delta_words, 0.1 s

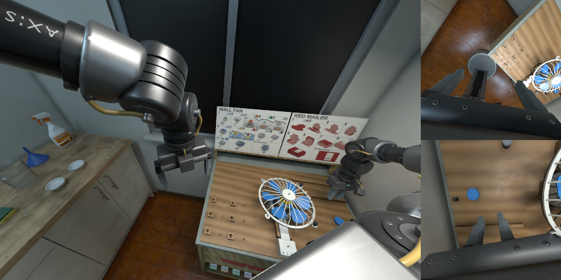R 602 646 356, 0 99 -16, -100 0 2, 28. L -67 334 245, 0 100 0, 93 0 37, 110. Base. Head -22 39. Camera 1637, 0 63 78, 100 0 0

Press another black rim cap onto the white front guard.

R right 46 down 28 near 25 tipnear 3 ccw 22 tipright 1 L right 0 B500500500
